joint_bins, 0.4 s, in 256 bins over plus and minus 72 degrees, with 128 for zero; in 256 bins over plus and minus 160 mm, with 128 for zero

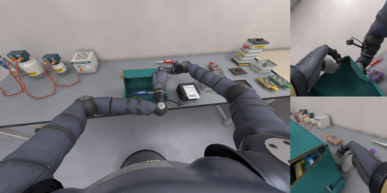R joints 59 44 -69 67 124 -44 -17, 634 -180 78, -19 65 -73, 92 37 10, 26, tips 15 26 124, 24 67 125, 6 67 125, -10 40 66, -22 39 59. L joints 64 -2 -99 95 -38 -88 89, 534 -178 208, 89 -15 -44, -41 19 -89, 3, tips 16 -43 121, 23 -62 125, 6 -60 125, -10 -41 56, -22 -42 51. Torso joints 662. Base. Camera 121 -12 584, 58 -10 -81, -18 -98 0

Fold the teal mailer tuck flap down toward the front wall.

128 128 128 128 128 128 128 73 128 128 128 128 128 128 128 128 128 128 128 128 128 128 128 121 131 134 133 132 134 124 96 127 147 130 128 114 128 129 114 128 128 129 131 128 129 131 129 128 128 128
